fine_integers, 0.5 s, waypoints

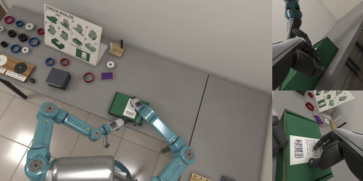R 534 -96 89, 4 0 -100, 73 68 3, 41, tips 15 26 124, 21 68 125, -9 97 128. L 434 -53 45, 38 -35 -86, -63 58 -52, 12, tips 15 -31 125, 21 -63 125, 5 -52 121. Base. Camera 145 -121 1381, 36 4 -93, 23 -97 5
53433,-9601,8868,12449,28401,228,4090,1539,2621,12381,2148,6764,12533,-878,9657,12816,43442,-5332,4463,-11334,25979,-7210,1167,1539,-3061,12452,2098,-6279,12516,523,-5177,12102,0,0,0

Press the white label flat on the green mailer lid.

54154,-8483,9538,12108,29013,16,1606,1539,2621,12481,2151,6757,12535,554,4552,11327,44644,-5100,4056,-11592,25978,-6959,2453,1536,-3082,12406,2172,-6285,12563,149,-7874,12862,2,9,1
